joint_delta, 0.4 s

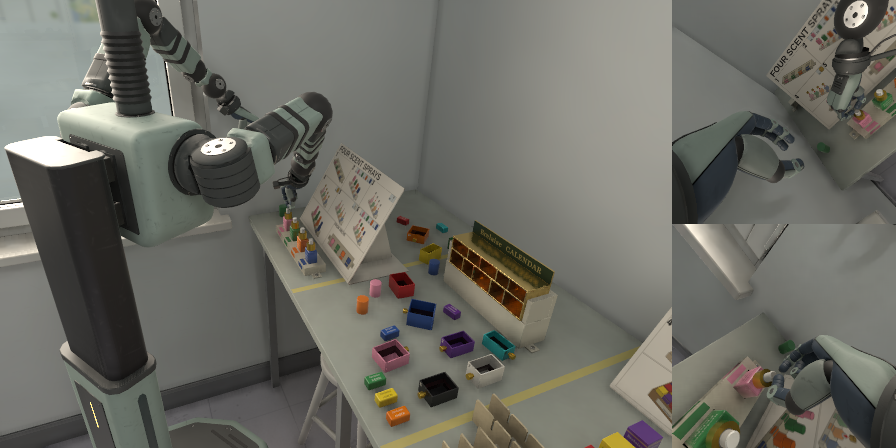R joints 103 -4 33 72 2 -10 -55, 561 68 101, 0 0 -100, 50 87 0, 1, tips 15 29 90, 16 47 91, 5 37 63, -8 34 55. L joints 146 5 -12 103 -27 -12 -29, 556 211 287, -1 0 -100, -86 50 0, 22, tips 12 -22 105, 20 -57 106, 5 -57 105, -8 -33 56. Torso joints 817. Base. Camera -420 -781 708, 74 50 -46, 57 -82 2

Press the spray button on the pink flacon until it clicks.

R493498498495498502498499t500506500i500495500m500500500r500500500 L500500500500500500500499t500500500i500500500m500500500r500500500 B500500500
